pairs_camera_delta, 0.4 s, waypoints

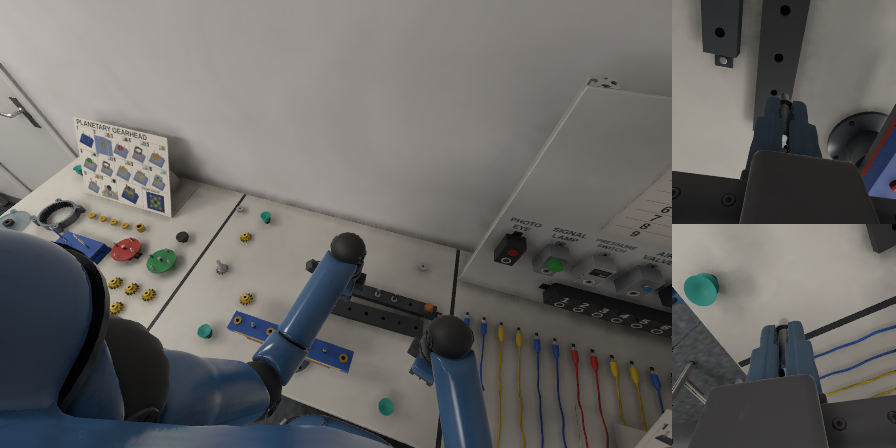R 199 337 710, 0 62 78, 57 -64 51, 9. L 28 192 835, 1 61 79, -32 75 -58, 9. Base. Camera 908, 0 -62 -78

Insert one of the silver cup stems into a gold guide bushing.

R: position x=+0 y=+0 z=-1 grip=-9 | L: position x=-74 y=+54 z=-82 rotation rx=+1.7 ry=+0.8 rz=-0.6 grip=-9 | base forward=+0 left=+0 turn_left=+0.0
